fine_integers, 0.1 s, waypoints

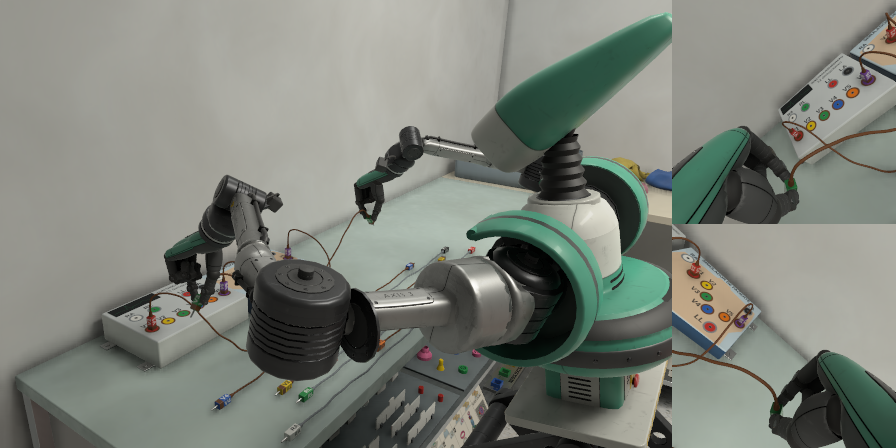R 570 -266 973, 0 -9 -100, 100 0 0, 2, tips 15 35 124, 16 58 126, 7 45 62, -10 43 56, -22 42 51. L 570 291 977, 1 9 -100, -100 -1 -1, 1, tips 15 -35 124, 16 -58 126, 6 -45 63, -10 -43 56, -22 -41 51. Base. Camera -109 858 1419, 54 -77 -34, -82 -58 2
57029,-26629,97265,21788,21758,-967,163,1495,3501,12439,1580,5803,12554,684,4526,6229,-992,4324,5572,-2194,4192,5053,57033,29096,97658,-21888,21587,862,134,1514,-3506,12409,1590,-5795,12551,631,-4484,6316,-986,-4276,5584,-2160,-4141,5131,0,0,0

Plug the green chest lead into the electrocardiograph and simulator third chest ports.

57092,-26654,97267,21745,21711,-933,0,1582,4628,12075,1766,4673,12175,681,4532,6228,-1004,4346,5560,-2158,4193,5045,57064,29074,97713,-21852,21553,852,0,1613,-4652,12035,1782,-4592,12142,626,-4487,6310,-999,-4305,5565,-2120,-4140,5128,27,-20,-3
